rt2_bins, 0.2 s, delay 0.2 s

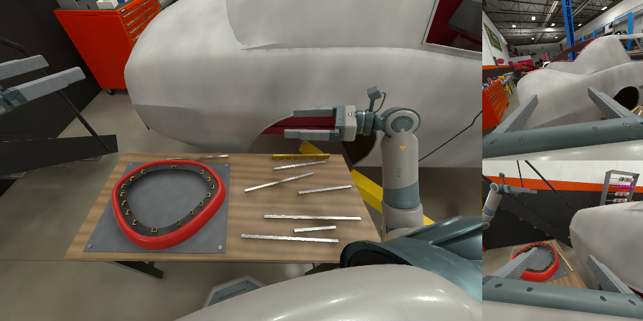R 510 -319 368, 60 75 -28, 74 -65 -14, 128. L 674 255 544, 72 -69 -7, -69 -73 -1, 128. Base. Camera 127 -23 733, 60 -19 -77, -30 -95 0

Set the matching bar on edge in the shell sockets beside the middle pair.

0 149 154 109 115 134 140 0 128 128 128 128 128 128 0 128 128 128
